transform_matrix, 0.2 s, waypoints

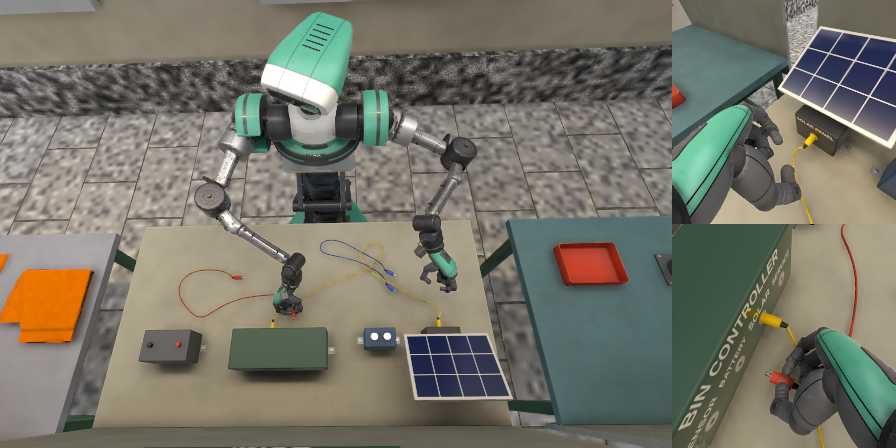R 618 -83 33, 46 39 -80, 6 -91 -41, 3, tips 18 33 107, 18 58 108, 7 45 63, -10 43 56, -22 42 51. L 569 372 161, 41 -23 -88, -50 -87 0, 16, tips 17 -25 106, 17 -69 108, 6 -44 74, -10 -41 66, -22 -39 60. Base. Camera 860 96 1211, -44 -2 -90, 1 100 -3
right matrix: 0.884 0.057 0.463 0.618 -0.144 -0.911 0.387 -0.083 0.444 -0.409 -0.797 0.033; gripper: 0.003; thumb: 0.018 0.033 0.107; index: 0.018 0.058 0.108; middle: 0.007 0.045 0.063; ring: -0.010 0.043 0.056; little: -0.022 0.042 0.051
left matrix: 0.766 -0.496 0.409 0.569 -0.440 -0.868 -0.229 0.372 0.468 -0.005 -0.883 0.161; gripper: 0.016; thumb: 0.017 -0.025 0.106; index: 0.017 -0.069 0.108; middle: 0.006 -0.044 0.074; ring: -0.010 -0.041 0.066; little: -0.022 -0.039 0.060
base: 0.000 0.000 0.000

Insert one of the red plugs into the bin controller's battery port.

right matrix: 0.884 0.061 0.464 0.627 -0.141 -0.911 0.388 -0.082 0.446 -0.408 -0.796 0.034; gripper: 0.000; thumb: 0.018 0.039 0.104; index: 0.019 0.052 0.105; middle: 0.007 0.044 0.063; little: -0.021 0.042 0.051
left matrix: 0.768 -0.494 0.407 0.568 -0.439 -0.869 -0.228 0.372 0.466 -0.004 -0.885 0.161; thumb: 0.017 -0.024 0.106; index: 0.017 -0.069 0.107; little: -0.021 -0.039 0.060
